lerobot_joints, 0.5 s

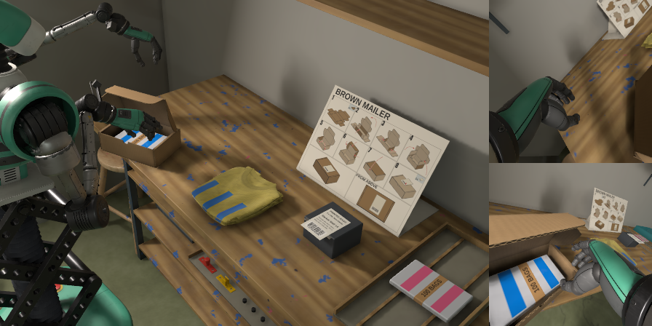R joints 13 13 -45 137 -36 -105 75, 409 -77 119, 38 14 -92, 74 -63 21, 57, tips 15 19 125, 21 109 122, 4 72 125, -13 75 122, -28 77 110. L joints 74 45 -51 94 72 -68 11, 603 135 236, 6 -17 -98, -85 51 -14, 31, tips 15 -24 124, 21 -70 126, 4 -69 126, -13 -70 121, -28 -72 109. Torso joints 245. Base. Camera -390 -1398 1060, 56 59 -58, 72 -69 0
{"right_j1.pos": 12.6, "right_j2.pos": 12.7, "right_j3.pos": -44.6, "right_j4.pos": 137.5, "right_j5.pos": -35.6, "right_j6.pos": -104.6, "right_j7.pos": 74.7, "right_grip.pos": 59, "right_thumb_x.pos": 15.2, "right_thumb_y.pos": 19.1, "right_thumb_z.pos": 124.5, "right_index_x.pos": 21.0, "right_index_y.pos": 109.5, "right_index_z.pos": 122.0, "right_middle_x.pos": 4.0, "right_middle_y.pos": 72.0, "right_middle_z.pos": 125.5, "right_ring_x.pos": -12.6, "right_ring_y.pos": 75.1, "right_ring_z.pos": 121.5, "right_little_x.pos": -27.9, "right_little_y.pos": 77.3, "right_little_z.pos": 109.8, "left_j1.pos": 74.0, "left_j2.pos": 44.5, "left_j3.pos": -50.7, "left_j4.pos": 93.9, "left_j5.pos": 72.4, "left_j6.pos": -67.6, "left_j7.pos": 11.2, "left_grip.pos": 32, "left_thumb_x.pos": 14.9, "left_thumb_y.pos": -24.0, "left_thumb_z.pos": 124.4, "left_index_x.pos": 21.2, "left_index_y.pos": -70.1, "left_index_z.pos": 125.9, "left_middle_x.pos": 4.0, "left_middle_y.pos": -69.3, "left_middle_z.pos": 125.6, "left_ring_x.pos": -12.6, "left_ring_y.pos": -69.7, "left_ring_z.pos": 121.1, "left_little_x.pos": -27.7, "left_little_y.pos": -71.9, "left_little_z.pos": 109.2, "t1.pos": 244.7, "forward.pos": 0.0, "left.pos": 0.0, "turn_left.pos": 0.0}

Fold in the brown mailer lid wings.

{"right_j1.pos": 14.8, "right_j2.pos": 23.2, "right_j3.pos": -51.3, "right_j4.pos": 140.5, "right_j5.pos": -24.0, "right_j6.pos": -90.8, "right_j7.pos": 59.8, "right_grip.pos": 46, "right_thumb_x.pos": 15.4, "right_thumb_y.pos": 22.6, "right_thumb_z.pos": 124.2, "right_index_x.pos": 21.0, "right_index_y.pos": 92.3, "right_index_z.pos": 125.0, "right_middle_x.pos": 4.0, "right_middle_y.pos": 71.0, "right_middle_z.pos": 125.5, "right_ring_x.pos": -12.6, "right_ring_y.pos": 71.2, "right_ring_z.pos": 121.6, "right_little_x.pos": -27.7, "right_little_y.pos": 73.2, "right_little_z.pos": 109.6, "left_j1.pos": 62.0, "left_j2.pos": 57.6, "left_j3.pos": -45.2, "left_j4.pos": 112.6, "left_j5.pos": 53.7, "left_j6.pos": -62.5, "left_j7.pos": 59.5, "left_grip.pos": 32, "left_thumb_x.pos": 15.4, "left_thumb_y.pos": -24.3, "left_thumb_z.pos": 124.4, "left_index_x.pos": 21.1, "left_index_y.pos": -70.0, "left_index_z.pos": 125.9, "left_middle_x.pos": 4.0, "left_middle_y.pos": -69.4, "left_middle_z.pos": 125.6, "left_ring_x.pos": -12.6, "left_ring_y.pos": -69.7, "left_ring_z.pos": 121.1, "left_little_x.pos": -27.7, "left_little_y.pos": -72.0, "left_little_z.pos": 109.2, "t1.pos": 245.0, "forward.pos": -0.1, "left.pos": 0.0, "turn_left.pos": 0.0}
